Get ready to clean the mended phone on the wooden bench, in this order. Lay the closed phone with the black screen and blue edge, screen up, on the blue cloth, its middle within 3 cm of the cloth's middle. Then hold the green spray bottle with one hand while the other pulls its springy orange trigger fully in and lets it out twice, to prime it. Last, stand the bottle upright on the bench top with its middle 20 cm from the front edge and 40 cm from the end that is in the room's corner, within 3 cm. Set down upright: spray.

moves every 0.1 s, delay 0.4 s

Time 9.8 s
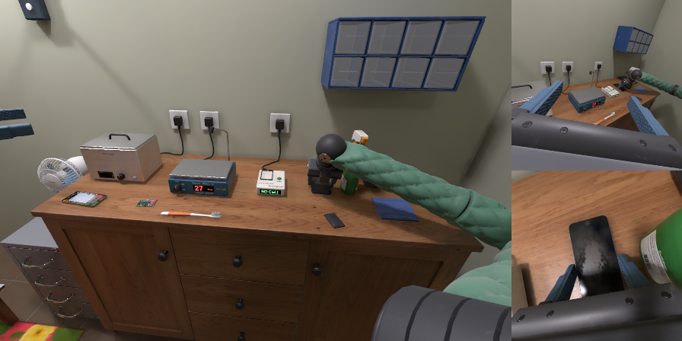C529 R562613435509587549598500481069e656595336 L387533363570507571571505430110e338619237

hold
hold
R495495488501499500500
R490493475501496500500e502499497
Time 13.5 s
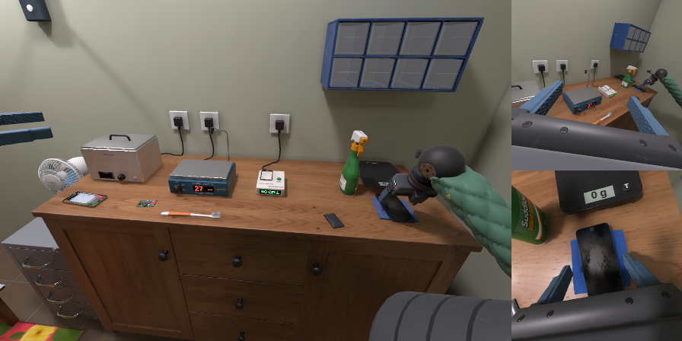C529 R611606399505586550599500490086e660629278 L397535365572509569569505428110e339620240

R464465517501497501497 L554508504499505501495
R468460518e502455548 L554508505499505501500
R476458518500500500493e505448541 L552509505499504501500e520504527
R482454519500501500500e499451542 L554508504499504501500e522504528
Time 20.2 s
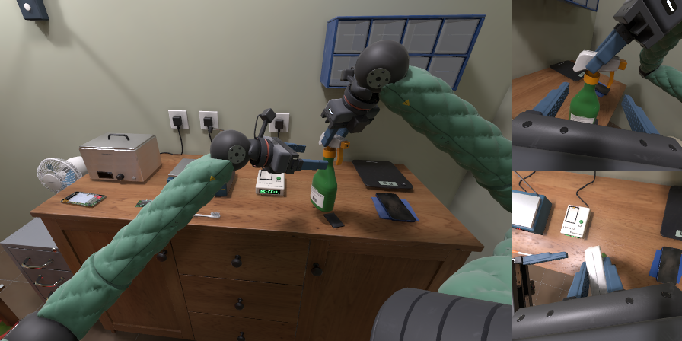C529 R549557391484587547594500533024e657580338 L537562382592522533534500406090e402619302

L526505507e525499509
L517502504e517499506
L506500502
L502498499
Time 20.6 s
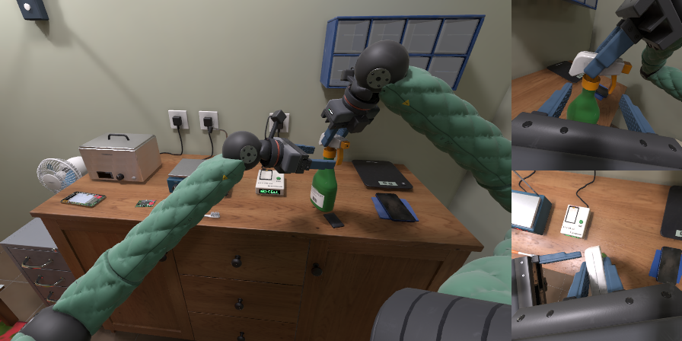C529 R549557391484587547594500533024e657580338 L547565385592522532533500406078e411619306

R500497498
L500499498501499500464
hold
L500498498500500500500
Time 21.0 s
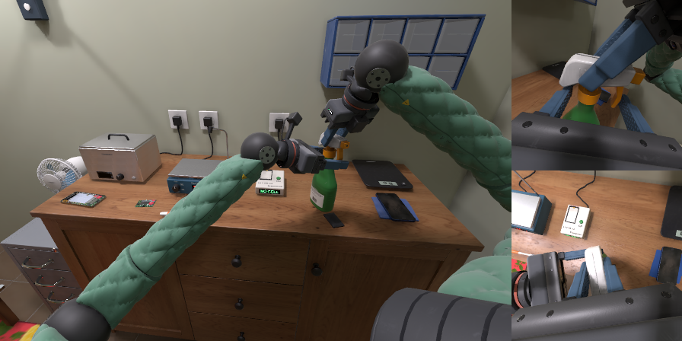C529 R549557391484587547594500533024e656580338 L553566388592523532533499405078e415618307

hold
hold
hold
L501497497500501500524
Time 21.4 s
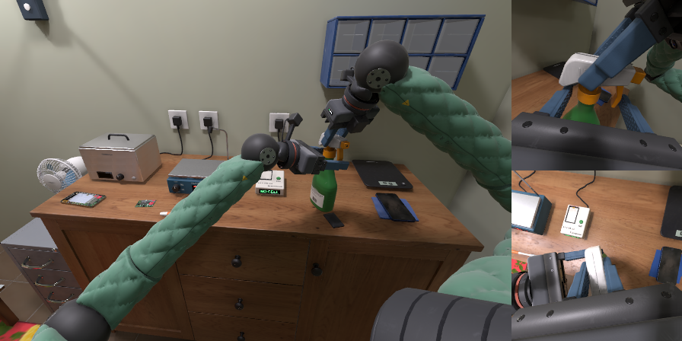C529 R549557391484587547594500533024e656580338 L553566387592522533533500406068e415618307

hold
hold
hold
hold
hold
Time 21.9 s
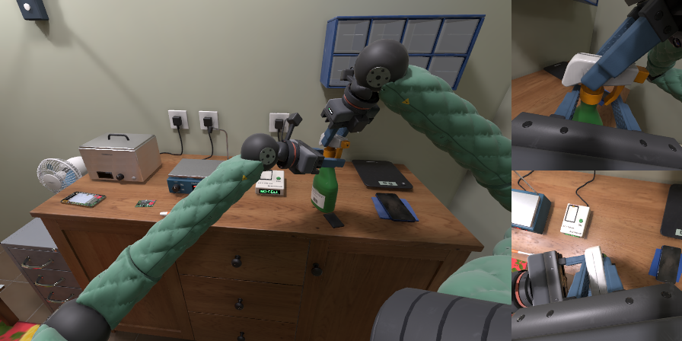C529 R549557391484587546594500533024e656580339 L553567388592523533534500406052e415618307

L500499498500500500466
hold
hold
hold
hold
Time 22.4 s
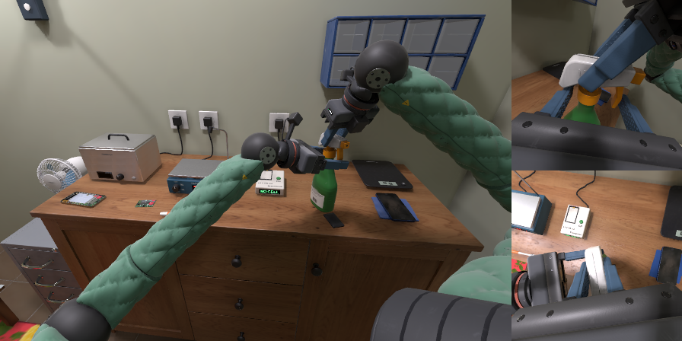C529 R549557391484587547594500533024e656580338 L554566388592522532533500406076e415618307

hold
L500497497500500500532
hold
hold
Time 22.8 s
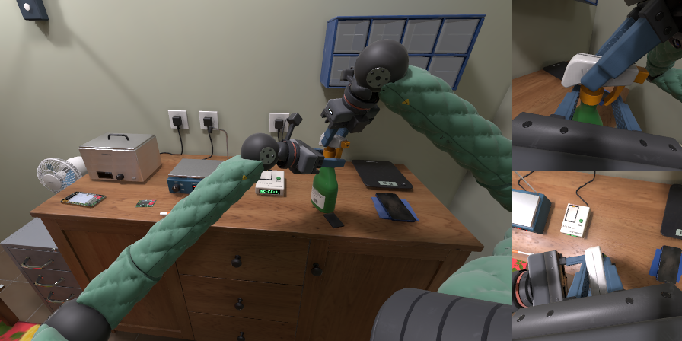C529 R549557391484587546594500533024e656580338 L553567388592523532533500406052e415618307

hold
hold
hold
hold
hold
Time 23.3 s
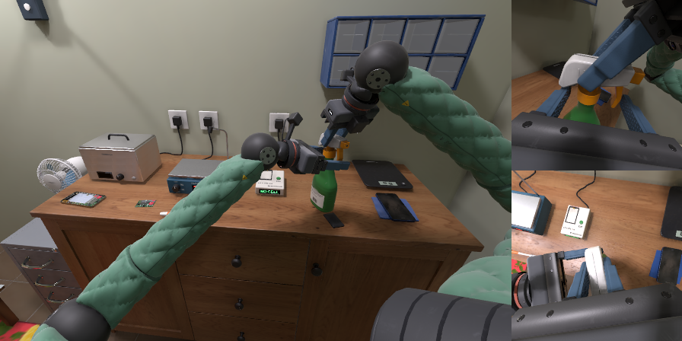C529 R549557391484587547594500533024e656580338 L553566387592523532533500406084e415618307

L487495494
R500497500500501500500 L473492489500500500505
R502497507500504500500 L460489485
R505498517500507500500 L454487482500500500508
R509500528500511500500 L451486481
R512501535500515500500 L452486481500501500503e469504484
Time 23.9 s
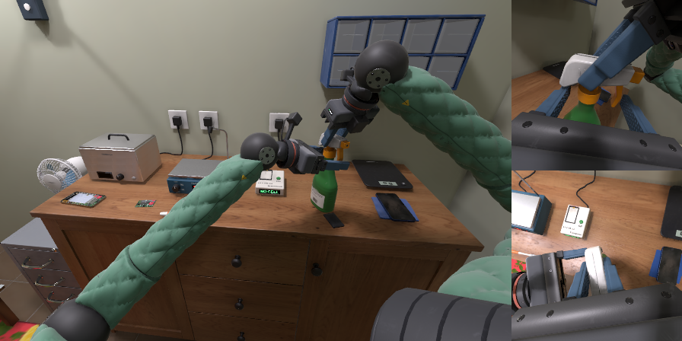C529 R549557391484587547594500533024e656580338 L551566387592523532533499406084e413618306

R513501538500516501500 L457488483e475504485
R514502540500517501500 L461489486
R513506538500516500500 L472491489
R511510532500513500500 L483495492
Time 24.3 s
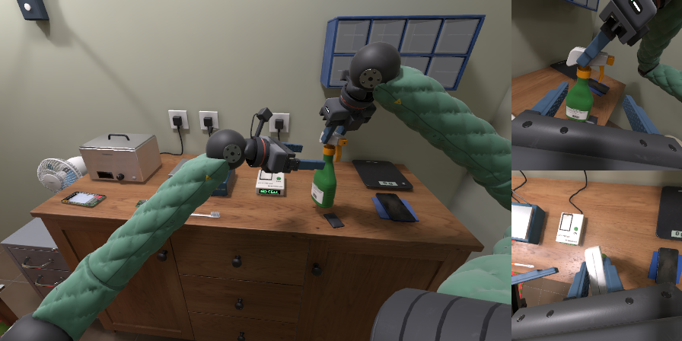C529 R552558401490587549598499521024e656578340 L530561379592523533534500406095e395619299

R508513521500509500500 L492496495
R504513509500505500500
R501510501 L500498498
R500505498e501499498
